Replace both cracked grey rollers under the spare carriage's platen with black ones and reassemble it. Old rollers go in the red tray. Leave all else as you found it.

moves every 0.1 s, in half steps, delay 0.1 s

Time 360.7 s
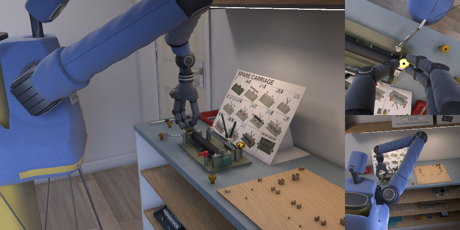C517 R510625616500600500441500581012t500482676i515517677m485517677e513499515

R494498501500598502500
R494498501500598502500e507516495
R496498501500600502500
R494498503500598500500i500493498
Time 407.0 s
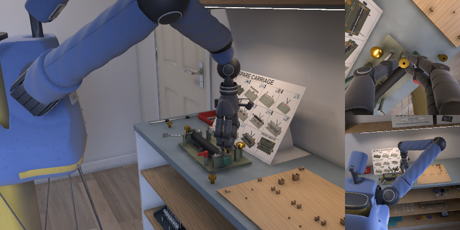C517 R545625564500600500457500410017t500479676i515519678m485518678e496499474

Rt500506497i500494497m500495497
Rt500510496i500491496m500492496
R498496502500510498500i500492497m500493497e498500500
R500496502500544498500i500492497m500493498
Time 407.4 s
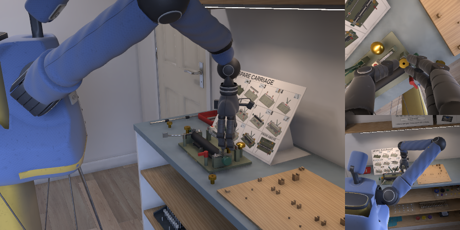C517 R545625564500600500466500406013t500482675i515518678m485516677e496499474

R500496500500580500500
R500496500500598502500e506520489
R500496500500600500500
R500496500500600500500
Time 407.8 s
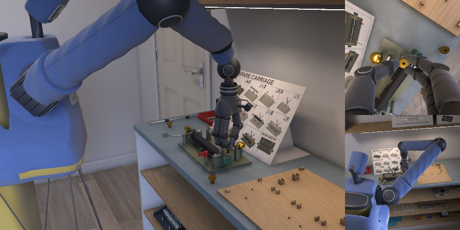C517 R545625564500600500427500432012t500482675i515518677m485516677e496501473

R500496498500600500500e506522489
R498496498500600500500
R498496498500600500500e503514493
R498498498500598502500
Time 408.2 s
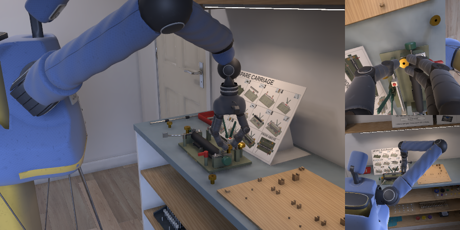C517 R546625563500600500400500506012t500482675i515518677m485516677e497506470

R496496499500598502500
R496498499500600500500e505520491
R496496499498598500500
R494496501500600502500
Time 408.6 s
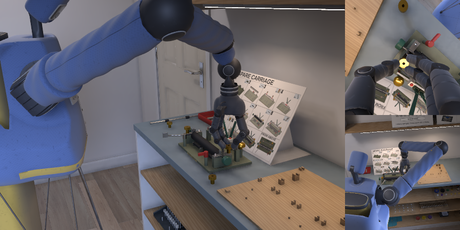C517 R546625563500600500422500563012t500482675i515518677m485516677e498508469

R494498501500600502500e505520491
R494496501500598500500
R494496501500600500500e503514495
R494498501500600502500
